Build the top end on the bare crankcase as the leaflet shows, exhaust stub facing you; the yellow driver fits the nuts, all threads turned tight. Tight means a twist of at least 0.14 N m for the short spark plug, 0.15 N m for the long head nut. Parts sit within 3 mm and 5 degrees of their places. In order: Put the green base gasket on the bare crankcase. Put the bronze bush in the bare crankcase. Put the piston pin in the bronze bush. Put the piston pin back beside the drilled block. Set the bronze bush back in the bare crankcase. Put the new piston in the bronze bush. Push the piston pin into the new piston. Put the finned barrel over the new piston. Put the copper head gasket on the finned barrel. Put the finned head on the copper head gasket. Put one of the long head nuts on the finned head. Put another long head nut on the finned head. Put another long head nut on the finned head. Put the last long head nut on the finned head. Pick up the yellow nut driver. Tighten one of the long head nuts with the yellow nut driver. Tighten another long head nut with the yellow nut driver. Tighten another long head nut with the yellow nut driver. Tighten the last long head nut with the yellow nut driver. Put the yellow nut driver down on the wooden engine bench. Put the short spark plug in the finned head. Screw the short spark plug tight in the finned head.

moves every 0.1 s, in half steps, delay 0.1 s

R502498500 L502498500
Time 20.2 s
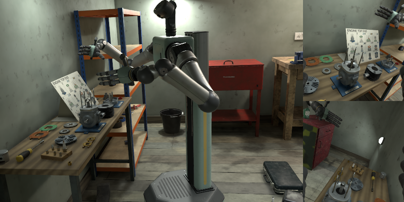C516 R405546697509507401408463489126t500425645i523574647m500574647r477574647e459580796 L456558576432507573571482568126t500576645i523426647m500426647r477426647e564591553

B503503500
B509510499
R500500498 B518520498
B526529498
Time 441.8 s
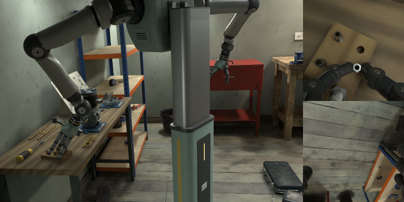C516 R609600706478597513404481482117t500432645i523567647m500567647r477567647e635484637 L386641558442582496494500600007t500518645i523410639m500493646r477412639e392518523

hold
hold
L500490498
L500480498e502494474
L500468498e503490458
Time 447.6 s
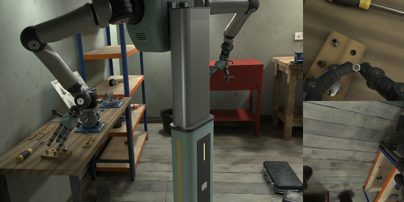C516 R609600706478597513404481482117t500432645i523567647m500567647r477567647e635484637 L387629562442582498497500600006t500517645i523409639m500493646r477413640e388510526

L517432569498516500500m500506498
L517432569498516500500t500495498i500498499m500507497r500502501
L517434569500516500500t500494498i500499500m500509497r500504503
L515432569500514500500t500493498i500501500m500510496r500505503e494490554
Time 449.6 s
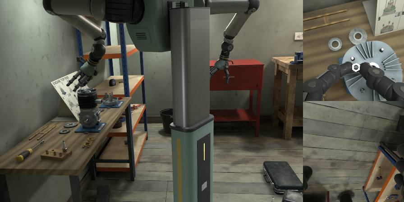C516 R609600706478597513404481482117t500432645i523567647m500567647r477567647e635484637 L403581635449582526546500589006t500516645i523407637m500492647r477414640e396476578

Li500503502
Li500505503
hold
L499498496
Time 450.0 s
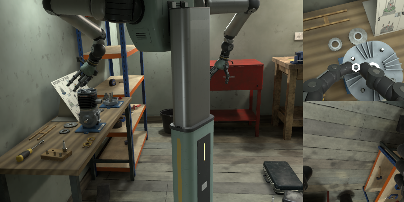C516 R610600706478597513404481482117t500432645i523567647m500567647r477567647e635484637 L403581635449582526546500589006t500516645i523411639m500492647r477414640e396476578

hold
hold
hold
L490508500496500501500
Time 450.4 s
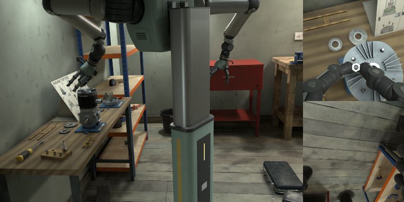C516 R609600706478597513404481482117t500432645i523567647m500567647r477567647e635484637 L402581635449582527546500589006t500516645i523413640m500492647r477414640e396475578

L479518503493500503500
L481522504493500503500
L485520501
L492512498
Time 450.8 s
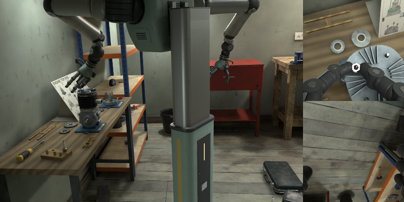C516 R609600706478597513404481482117t500432645i523567647m500567647r477567647e635484637 L399585636448582523546505589006t500516645i523413640m500492647r477414640e396478579

hold
hold
hold
L500498498
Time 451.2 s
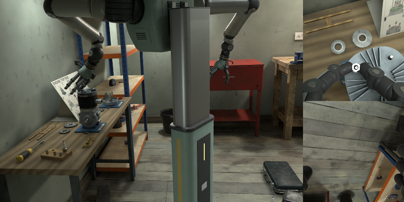C516 R610600706478597513404481482117t500432645i523567647m500567647r477567647e635484637 L398586636448582523546505589006t500516645i523413640m500492647r477414640e396479579

hold
L500500498
L500504498
L500506498
L500506498
L501506496
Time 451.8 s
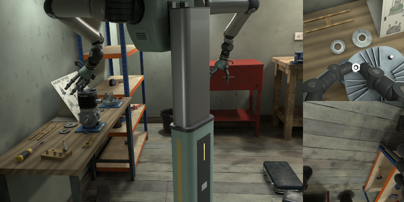C516 R609600706478597513404481482117t500432645i523567647m500567647r477567647e635484637 L398587636448582523546505589006t500516645i523413640m500492647r477414640e396480580

L501506496
L500504498
hold
Lm500508497
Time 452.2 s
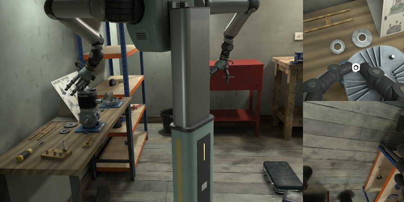C516 R610600706478597513404481482117t500432645i523567647m500567647r477567647e635484637 L398588636448582523546505589006t500516645i523413640m500492646r477414640e396480580

Lt500495498i500503502m500509496r500502502
Lt500494498i500505503m500510496r500504503
Lt500496499i500504502m500508497r500504502
Lt500499500i500499499m500503499r500500499
Lt500501500i500496498m500499500r500497498
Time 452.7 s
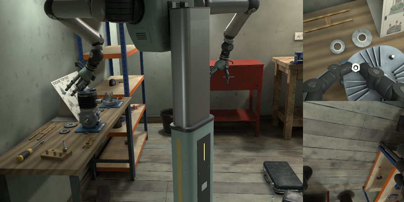C516 R610600706478597513404481482117t500432645i523567647m500567647r477567647e635484637 L398588636448582523546505589006t500516645i523417642m500492647r477417642e396480580

Lt500501500i500496498
Lt500501500m500499500
Lt500502500m500499500
Lt500504500m500497500
Lt500506500m500497500
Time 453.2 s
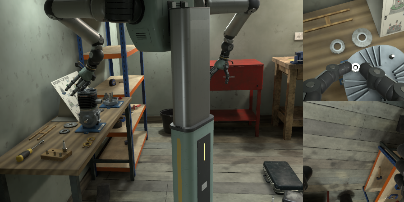C516 R609600706478597513404481482117t500432645i523567647m500567647r477567647e635484637 L398588636448582523546505589010t500517644i523413641m500490647r477413641e396480580

Lt500506500
Lt500506501
L500498498
L500488498t500505501
L499478494t500505501
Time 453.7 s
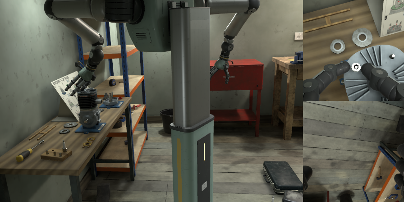C516 R610600706478597513404481482117t500432645i523567647m500567647r477567647e635484637 L398588636448582523546505589016t500521644i523413641m500487647r477413640e396480580

L494470474500494500500t500502501i500497498m500499500r500497498
L487466448500486498500t500498500i500491494m500496499r500491494
L478476423500478498500t500496500i500488492m500496500r500489493e482476459
L472492406501474496500t500496500i500489492r500489492e480486452
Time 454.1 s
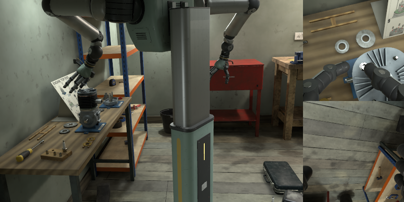C516 R610600706478597513404480482117t500432645i523567647m500567647r477567647e635484637 L396582629447582520540504591020t500523645i523408637m500486646r477408637e393475573

L471512401500472498500t500496500i500493494r500492494e479504454
L472530404500472498500r500495496e482518461
L475548410500472500500i500498498
L476554417500472502500i500498498r500499499
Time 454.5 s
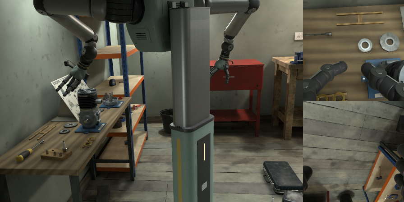C516 R609600706478597513404481482117t500432645i523567647m500567647r477567647e635484637 L390586608446583509520503598018t500519645i523399631m500484647r477398630e389478564

L477558419502472502500
L477562419502472500500
L477562417502472500500
L477562417502474502500r500498498
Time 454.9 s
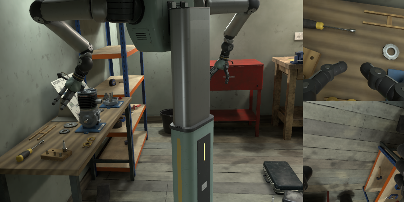C516 R610600706478597513404480482117t500432645i523567647m500567647r477567647e635484637 L385599590444583497499502600017t500519645i523398629m500484647r477399631e387488557

L477562417502474502500e492550453
L477562419502472500500e495554439
L476562417502472500500e501564422
L475562419502474502500e504570407
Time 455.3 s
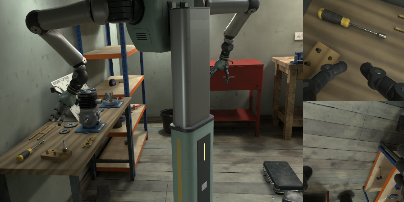C516 R610600706478597513404480482117t500432645i523567647m500567647r477567647e635484637 L380613573445582487478501598017t500519645i523398629m500484647r477399631e386500544

L477562417502474502500e512566410
L477560419502474500500e515550423
L480548434502478500500e515536442
L486534452500486500500e510522463
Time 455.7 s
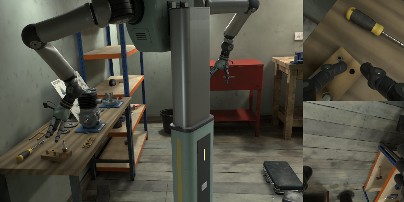C516 R609600706478597513404481482117t500432645i523567647m500567647r477567647e635484637 L376626556448582476460500591017t500519645i523398629m500484647r477399631e389512527

L495516474500494500500
L500504492
hold
hold
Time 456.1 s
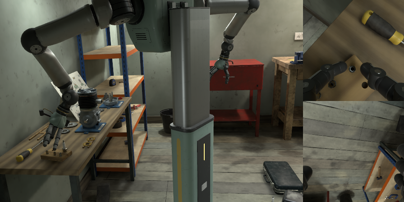C516 R609600706478597513404481482117t500432645i523567647m500567647r477567647e635484637 L374630551449582474456500590017t500519645i523398629m500484647r477399631e389513525

hold
hold
L502500498
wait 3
L501522496
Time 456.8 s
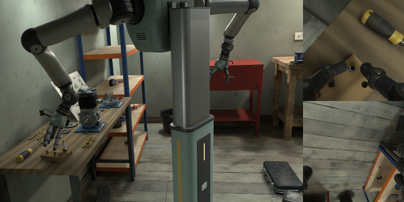C516 R609600706478597513404481482117t500432645i523567647m500567647r477567647e635484637 L374630551449582474456500590017t500519645i523398629m500484647r477399631e389513525

L499546494
L499552494
L500542498
L500524498
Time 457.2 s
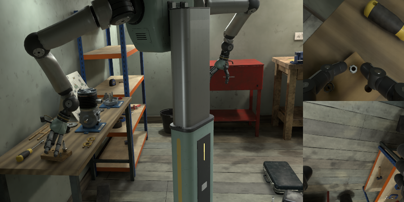C516 R609600706478597513404481482117t500432645i523567647m500567647r477567647e635484637 L374640551449582474455501590017t500519645i523398629m500484647r477399631e391518529

hold
hold
hold
L500502498t500498500m500502500r500498498
L503504497t500495500m500505500
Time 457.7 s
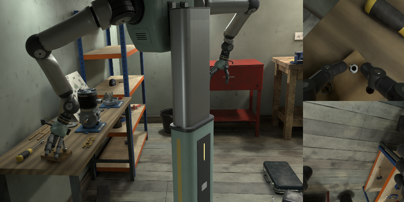C516 R609600706478597513404481482117t500432645i523567647m500567647r477567647e635484637 L374641551449582474456500590017t500519645i523398629m500484647r477399631e391519529

Lm500506500
Lt500495500m500506500
Lt500495500m500506500
L500500498t500499500m500502499
